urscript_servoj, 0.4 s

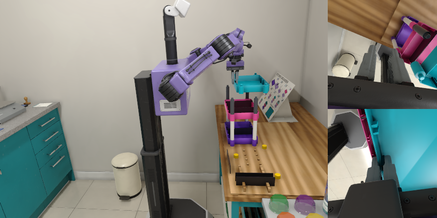R joints 128 -2 75 84 -20 -98 17, 395 114 1181, -1 -1 -100, 100 0 -1, 10. L joints 115 73 90 106 -18 -144 -74, 440 362 1217, 0 -1 -100, 24 -97 1, 25. Torso joints 836. Base. Camera 232 -1342 1550, -17 93 -33, 98 15 -9
servoj([2.2286, -0.0382, 1.3165, 1.4589, -0.3503, -1.7120, 0.3012]) # right
rq_move(229) # right
servoj([2.0082, 1.2827, 1.5756, 1.8473, -0.3188, -2.5204, -1.2882]) # left
rq_move(188) # left
set_torso([0.836])
set_base([0.000, 0.000, 0.0000])

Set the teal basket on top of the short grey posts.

servoj([2.2274, -0.0576, 1.3160, 1.4535, -0.3605, -1.6936, 0.3054]) # right
rq_move(255) # right
servoj([2.0075, 1.2855, 1.5764, 1.8482, -0.3191, -2.5198, -1.2901]) # left
set_base([0.000, 0.000, 0.0002])
